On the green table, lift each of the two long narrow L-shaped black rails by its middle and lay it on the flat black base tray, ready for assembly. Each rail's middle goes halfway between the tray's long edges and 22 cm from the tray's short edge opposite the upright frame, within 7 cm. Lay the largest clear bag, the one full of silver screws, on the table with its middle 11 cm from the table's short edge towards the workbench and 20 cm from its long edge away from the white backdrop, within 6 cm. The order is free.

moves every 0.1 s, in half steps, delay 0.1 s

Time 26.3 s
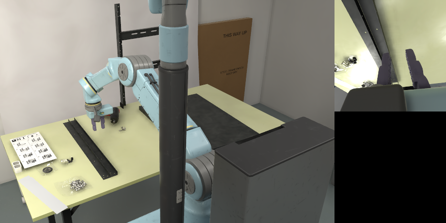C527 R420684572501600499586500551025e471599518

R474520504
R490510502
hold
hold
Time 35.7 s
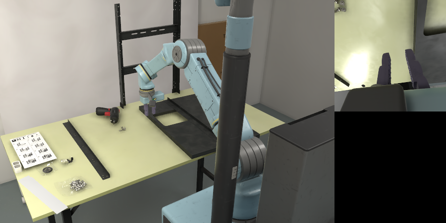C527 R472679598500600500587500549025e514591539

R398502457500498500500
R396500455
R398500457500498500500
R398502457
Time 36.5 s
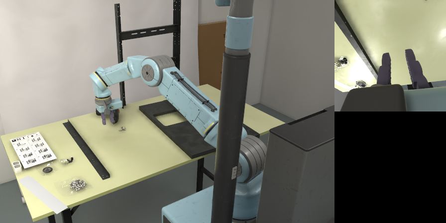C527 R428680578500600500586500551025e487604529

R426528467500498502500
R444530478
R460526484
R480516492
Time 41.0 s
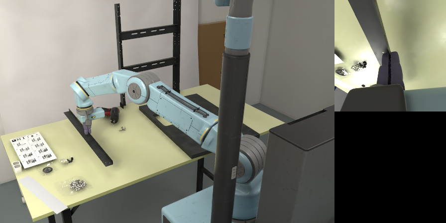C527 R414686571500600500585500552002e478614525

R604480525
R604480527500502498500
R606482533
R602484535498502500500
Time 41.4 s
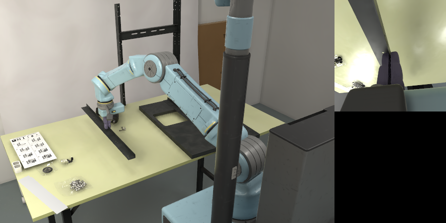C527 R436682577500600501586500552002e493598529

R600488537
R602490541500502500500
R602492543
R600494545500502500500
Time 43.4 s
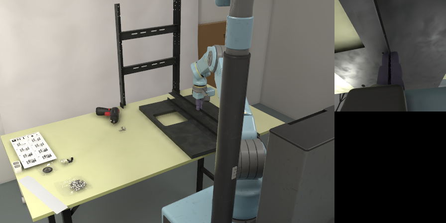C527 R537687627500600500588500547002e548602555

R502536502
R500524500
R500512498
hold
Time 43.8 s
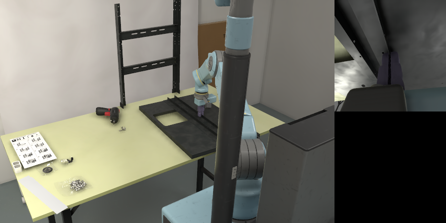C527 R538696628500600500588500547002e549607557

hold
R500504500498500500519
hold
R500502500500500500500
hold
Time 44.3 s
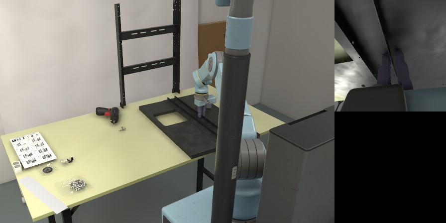C527 R538696628500600500588500547016e549608557

hold
hold
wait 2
R496474498500500500519e506484494
R490446494
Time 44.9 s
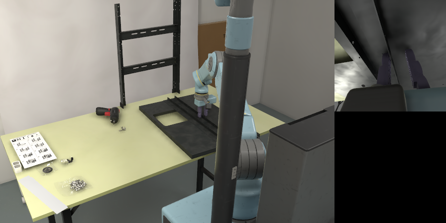C527 R538696628500600500588500547025e549607557

R474430476500502500500
R452436456500506500500
R435452441500510500500
R427472431500514500500
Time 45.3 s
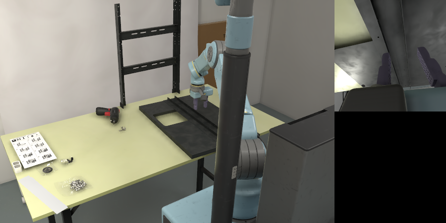C527 R531682621500600501590500544044e547596551

R421488427498518500500
R421494425498522500500
R419498423500524500500
R419498423500526500500
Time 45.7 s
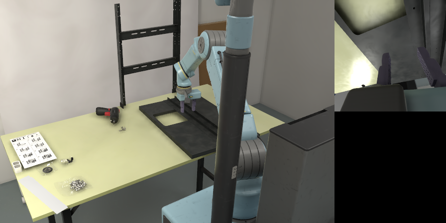C527 R514679605500600500595500530044e538585542

R421500427500526500500
R419502425500528500500
R421500423500528500500
R421498425498528500500
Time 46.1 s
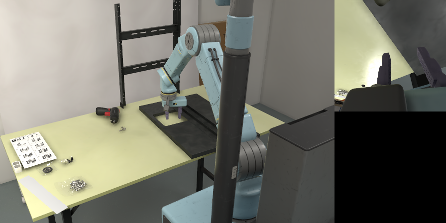C527 R496679588500600501600500510044e526578533

R419500425498530500500
R421500425500532500500
R421500425500532500500
R421500425500532500500
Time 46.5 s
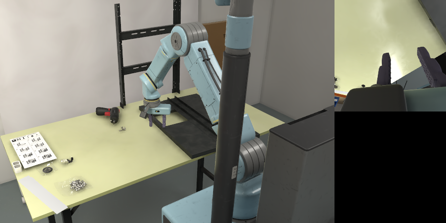C527 R479679571500600500599500486044e514574523

R419500425500530500500
R419498423500530500500e454498454
R421500423500532500500
R423500425500530500500
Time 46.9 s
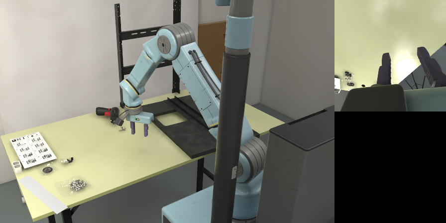C527 R462679554500600501593500463044e503573512

R421500425500528500500
R421502425500528500500
R419500423500528502500
R421500425500526502500
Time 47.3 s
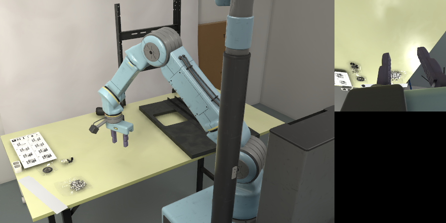C527 R445679537500600501582500443044e492574500

R421502425498524500500
R419502423500522500500
R421504425500518500500
R425506427500516500500
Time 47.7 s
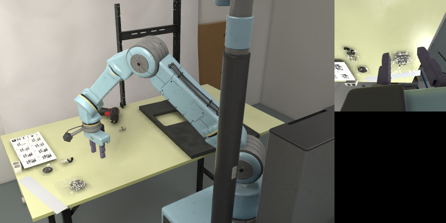C527 R428679520500600500571500430044e483578489

R431510433500512500500
R440510443500506502500
R452514458
R466514468
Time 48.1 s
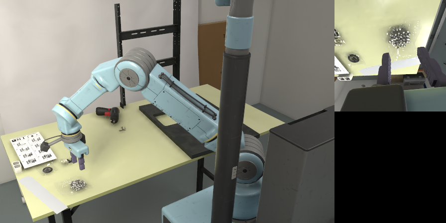C527 R413681507500600500565500424044e475584479

R482508482500500500500
hold
hold
hold
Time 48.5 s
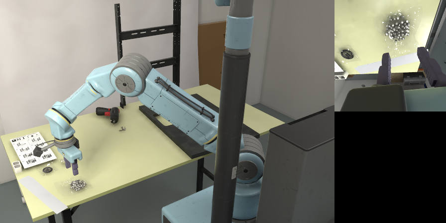C527 R410683503500600500565500424044e472587477

R484514486
R468532472
R464550468
R470558474
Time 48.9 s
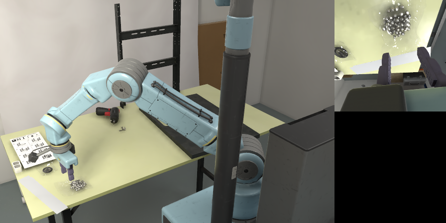C527 R406688499500600500565500424044e469591475

R482558484
R492552492
R498540498
R500528498
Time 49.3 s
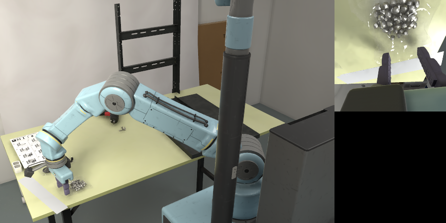C527 R402700496500600500565500424044e463600474

R500514500
hold
hold
hold
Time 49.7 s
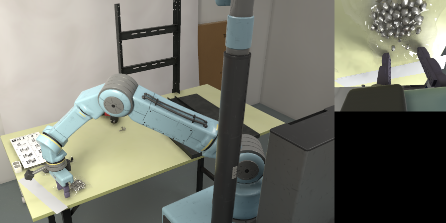C527 R402701496500600500565500424044e462601474

R502508502500500500460
R502508502500500500460
R502508502500500500460
R502508502500500500463
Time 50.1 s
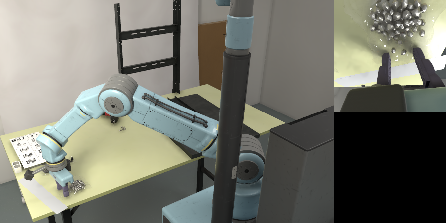C527 R402701496500600500565500424031e462601474

R502508502
hold
hold
hold
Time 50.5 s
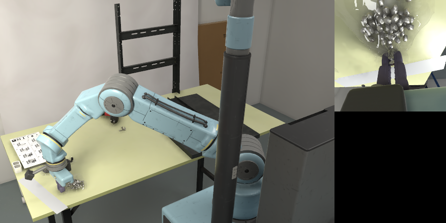C527 R402701496500600500565500424006e462601474

hold
hold
hold
hold
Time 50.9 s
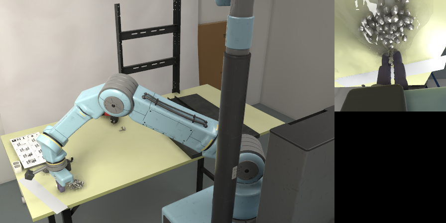C527 R402701496500600500565500424005e462601474

hold
hold
hold
hold
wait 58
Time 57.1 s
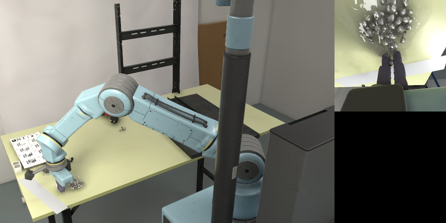C527 R402701496500600500565500424005e462601474

hold
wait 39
R502496500e504494506
R500482500
R500470500
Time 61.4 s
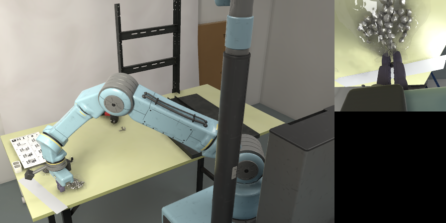C527 R402700496500600500565500424005e463601475

R500464500
R500466500
R500470500
R500482500
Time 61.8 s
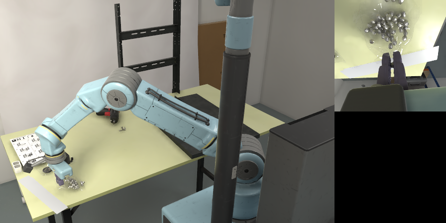C527 R402693496500600500565500424005e465597474

hold
hold
hold
hold
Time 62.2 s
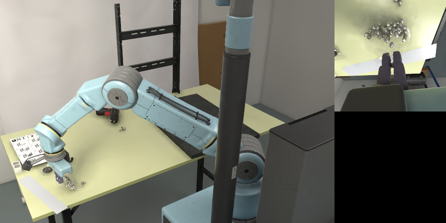C527 R402692496500600500565500424005e466596474

hold
hold
hold
hold
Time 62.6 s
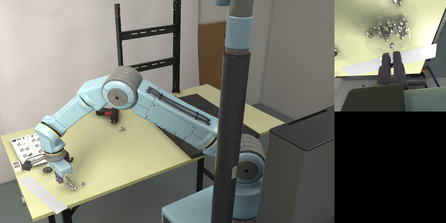C527 R402692496500600500565500424005e466596474

hold
hold
hold
hold
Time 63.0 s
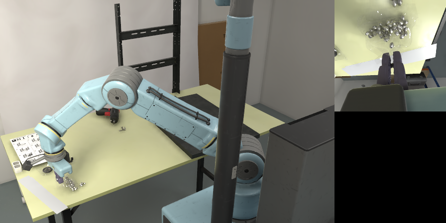C527 R402692496500600500565500424005e466596474

hold
hold
hold
hold
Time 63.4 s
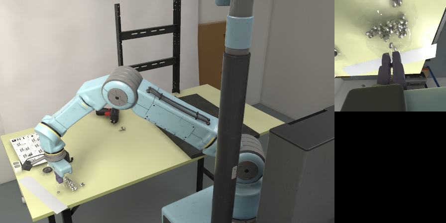C527 R402692496500600500565500424004e466596474

hold
hold
hold
hold
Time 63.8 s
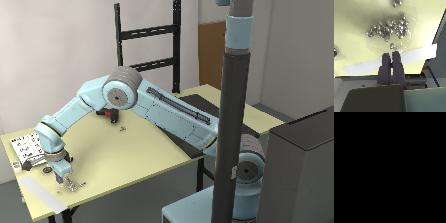C527 R402692496500600500565500424004e466596474

hold
hold
hold
hold
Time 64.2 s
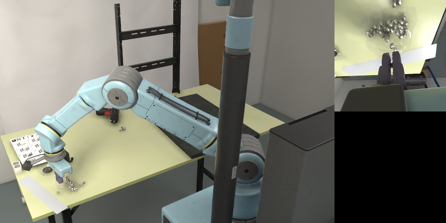C527 R402692496500600500565500424004e466596474

hold
hold
hold
hold
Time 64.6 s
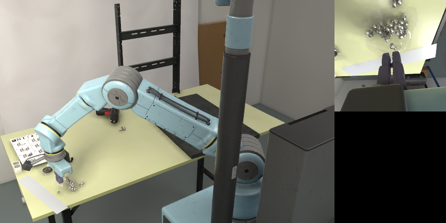C527 R402692496500600500565500424004e466596474

hold
hold
hold
hold
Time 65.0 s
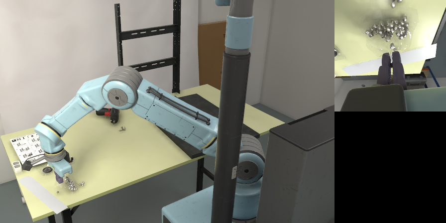C527 R402692496500600500565500424004e466596474

hold
hold
R502490502
R506478506
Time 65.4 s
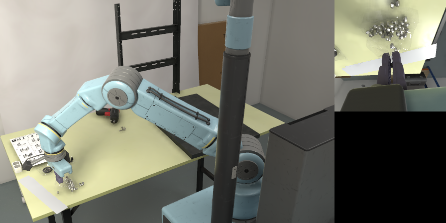C527 R402692496500600500565500424004e466596474

R512468510
R514462512
R514452512
R514444510
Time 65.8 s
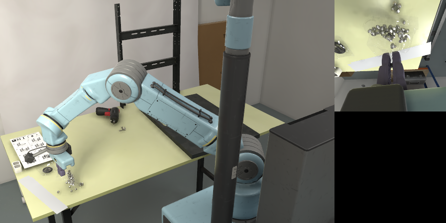C527 R405684498500600500565500424004e468591475

R510436510
R508434508
R504440504
R502452500
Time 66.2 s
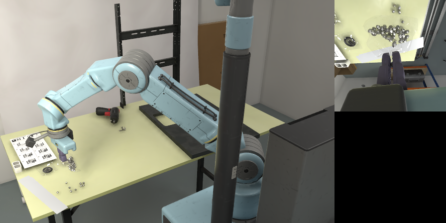C527 R407670500500600500565500424004e474584475

R500474500
R500490500
hold
hold
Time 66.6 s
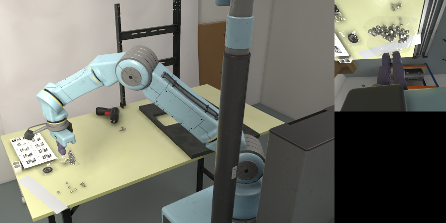C527 R407666500500600500565500424004e476581474

hold
hold
hold
hold
